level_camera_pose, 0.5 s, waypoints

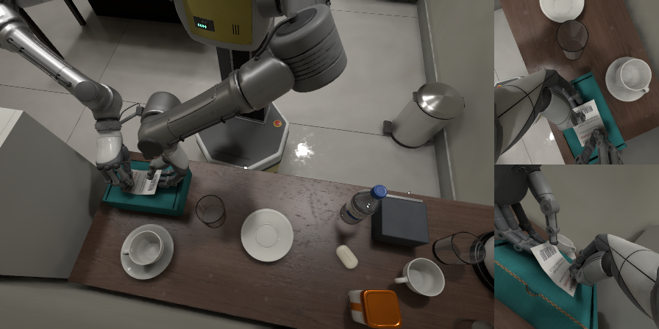R -362 717 285, 10 91 -41, 3 -41 -91, 0, tips 19 50 132, 24 58 136, 6 54 134, -11 55 131. L -270 693 279, -72 66 -20, -69 -71 13, 18, tips 16 -32 134, 25 -67 135, 7 -66 135, -12 -65 131. Base. Camera 801, -3 91 42, 100 3 0
R410679321510591459503459409000t500500500i500500500m500500500r500500500 L433673320428566480431429513018t500500500i500500500m500500500r500500500 B500500500

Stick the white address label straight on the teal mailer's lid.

R410680321511591460503459409000t501514493i498489496m500496498 L443672318429570491429429502018t500499500i500499501m500498500r500497500
